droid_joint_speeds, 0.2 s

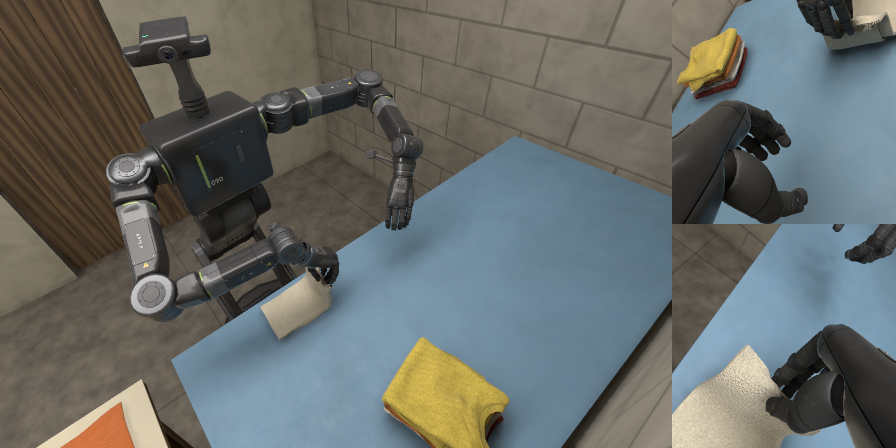R joints 64 21 -80 101 69 -62 -7, 377 63 878, -1 -8 -100, 11 99 -8, 5, tips 15 32 125, 22 52 126, 3 51 126, -13 47 122, -28 49 109. L joints 75 81 -87 106 111 -49 -38, 395 333 931, -7 -6 -100, -60 80 0, 46, tips 15 -16 124, 21 -77 125, 4 -78 125, -13 -77 122, -27 -80 109. Torso joints 325. Base. Camera 956 -282 1712, -59 42 -69, 65 75 -9

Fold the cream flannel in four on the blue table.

[-0.02, 0.12, 0.05, 0.12, 0.01, 0.05, -0.03, 1.00, 0.000, 0.000, 0.000, 0.000, 0.000, 0.000, 0.000, 0.000, 0.000, 0.000, 0.000, 0.000, 0.000, 0.000, 0.000, 0.00, 0.00, 0.00, 0.00, 0.00, 0.00, 0.00, 0.52, 0.000, 0.000, 0.000, 0.000, 0.000, 0.000, 0.000, 0.000, 0.000, 0.000, 0.000, 0.000, 0.000, 0.000, 0.000, 0.000, 0.000, 0.000, 0.00]
